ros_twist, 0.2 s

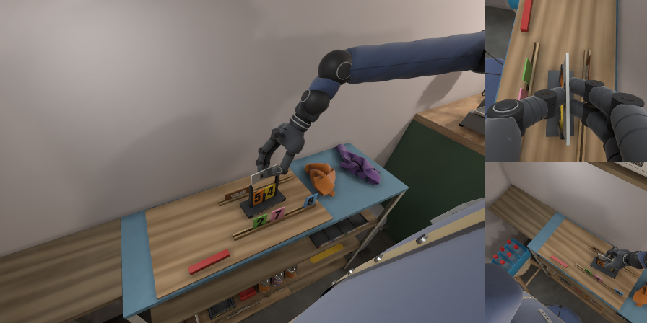R 573 -80 189, 3 51 -86, 100 6 7, 0, tips 0 -10 176, 15 10 178, -15 11 178. Camera 133 195 701, 68 -29 -68, -40 -91 -1

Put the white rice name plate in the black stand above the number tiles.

twist: {linear: {x: 0.003, y: -0.006, z: -0.015}, angular: {x: -0.02, y: 0.02, z: -0.02}}
gripper: {position: 0.000}
thumb: {thumb_x: 0.000, thumb_y: 0.000, thumb_z: 0.000}
index: {index_x: 0.000, index_y: 0.000, index_z: 0.000}
middle: {middle_x: 0.000, middle_y: 0.000, middle_z: 0.000}
